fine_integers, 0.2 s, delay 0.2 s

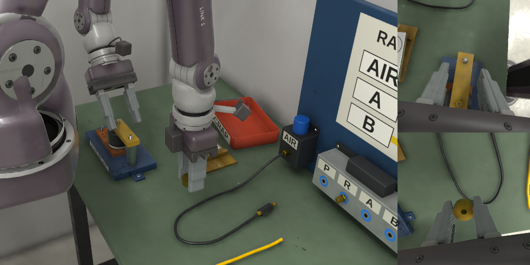R 347 -63 872, 0 1 -100, 2 -100 -1, 30. L 290 149 886, 5 -63 -77, -100 -8 -1, 45. Base. Camera 44 -676 1424, 38 74 -55, 90 -44 3
34666,-6316,87232,-31353,-380,-2,3035,28988,14858,88582,19031,-17655,6875,4519,0,0,0

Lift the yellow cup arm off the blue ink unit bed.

34666,-6315,87245,-31355,-378,5,0,28982,14936,87135,19050,-17662,6870,4520,6,-4,-1
